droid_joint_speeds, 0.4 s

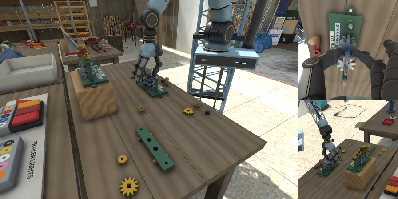R joints 30 19 -16 130 9 33 -14, 406 -330 107, 0 0 -100, 79 -62 0, 21, tips 0 -25 175, 30 95 176, 0 19 178, -30 95 177. Torso joints 450. Base. Camera 1179 -36 436, -79 -31 -52, -36 93 -2

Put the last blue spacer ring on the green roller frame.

[0.00, 0.00, 0.00, 0.00, 0.00, 0.00, 0.00, 0.85, 0.000, -0.036, 0.011, 0.000, 0.000, 0.000, 0.000, 0.054, 0.020, 0.000, 0.000, 0.000, 0.000, 0.000, 0.000, 0.000]
